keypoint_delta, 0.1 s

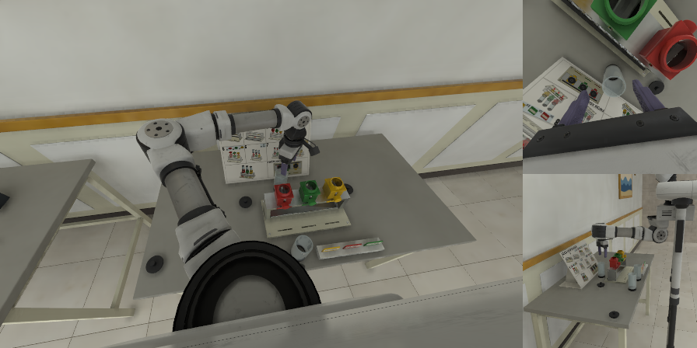R 109 524 453, 0 100 0, -52 0 -86, 78. Base. Head -8 52. Camera 709, 0 79 61, 100 0 0

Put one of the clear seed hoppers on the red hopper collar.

R481527510485500507510499494
